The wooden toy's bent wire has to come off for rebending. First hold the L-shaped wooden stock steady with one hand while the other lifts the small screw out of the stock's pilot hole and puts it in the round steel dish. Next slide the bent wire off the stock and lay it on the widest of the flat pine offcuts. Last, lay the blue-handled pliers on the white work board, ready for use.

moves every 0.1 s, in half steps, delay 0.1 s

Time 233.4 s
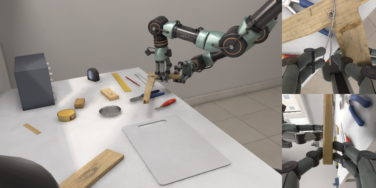C523 R536615574441499419500600499009t500486645i512512646m488511646e636575600 L522612561510599507553489584013t500516645i512486646m488486646e585565519

hold
hold
hold
L503498499t500496500i500504500m500504500
L503498502
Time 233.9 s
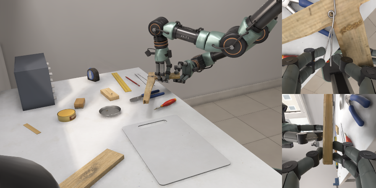C523 R536615574441499419500600499009t500486645i512512646m488511646e636575600 L522612562510599507553489584012t500515645i512487646m488487646e585565519

Li500504500m500504500
Lt500501500i500505500m500502500
L503496499m500499500
Li500505500
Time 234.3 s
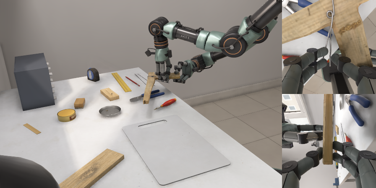C523 R536615574441499419500600499009t500486645i512512646m488511646e636575600 L522612562510599507553489584006t500514645i512492646m488490646e585565519

Lt500499500i500500499m500501500
Lt500495499i500502499m500504499
Lt500496500i500502500m500505500
Lt500496501
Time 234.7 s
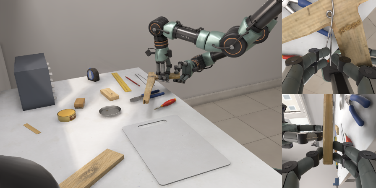C523 R536615574441499419500600499009t500486645i512512646m488511646e636575600 L522612562510599507553489584001t500511645i512494646m488492646e585565520

Lt500502501i500498501m500504501
L502498494t500499499i500501499m500500499
L500498490t500496497i500504498m500502498
L500500483t500493497i500506498m500503498
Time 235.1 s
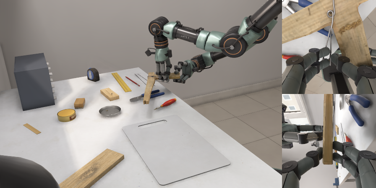C523 R536615574441499419500600499009t500486645i512512646m488511646e636575600 L522612561510599507553489584000t500510645i512494646m488494646e585565519

L500498476t500494499
L498498467t500495499m500504499
L495498461t500496499
L494500455
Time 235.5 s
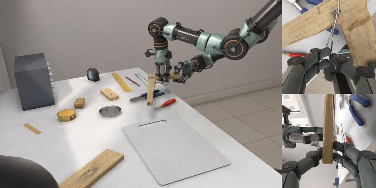C523 R536615574441499419500600499009t500486645i512512646m488511646e636575600 L521612555510599507553489584000t500507644i512497646m488496645e585567515

L494500452t500497499
L495498458m500501500
L498498464t500498499
L500498476i500501500
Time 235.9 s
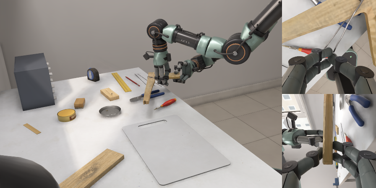C523 R536614574441499419500600499009t500486645i512512646m488511646e636575600 L520612546510599507553489584000t500506644i512498645m488496645e585569509

L500498486
Lt500498499i500502499
Lt500497499i500502499
hold
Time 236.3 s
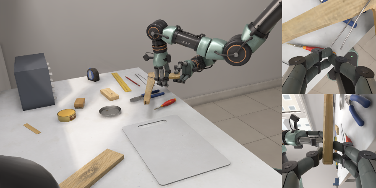C523 R536615574441499419500600499009t500486645i512512646m488511646e636575600 L519613545510599507553489584000t500507644i512498645m488496645e585570507

hold
Lt500499500i500501500m500501500
Lm500501500
L501494498t500501500i500499500m500499500
L503488499t500504500i500495500m500495500
L501480503499504502500t500507501i500490501m500491501
L500476510498508503500t500508501i500489501m500490501
